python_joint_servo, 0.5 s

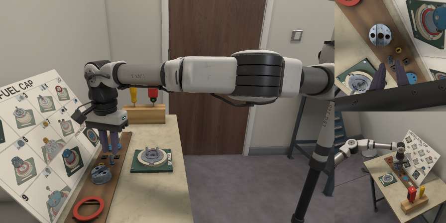R joints -36 100 100 64 77 86 -101, 885 59 62, 0 1 -100, 97 -25 -1, 22. Torso joints 622. Camera 681 565 385, 6 -93 -37, -100 -6 -1
arm.servo_j([-0.635, 1.740, 1.749, 1.109, 1.344, 1.496, -1.769])
arm.gripper.move(0.022)
torso.move(0.622)

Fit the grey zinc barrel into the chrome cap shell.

arm.servo_j([-0.628, 1.733, 1.759, 1.101, 1.345, 1.491, -1.828])
